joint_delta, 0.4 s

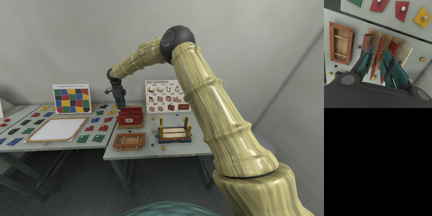R joints 124 -2 37 71 -30 -64 -39, 855 98 178, -5 2 -100, 98 -20 -5, 28. Torso joints 605. Base. Camera 135 -23 649, 78 -21 -59, -26 -97 0

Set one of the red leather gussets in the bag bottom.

R496499497504497512502500 B500500500
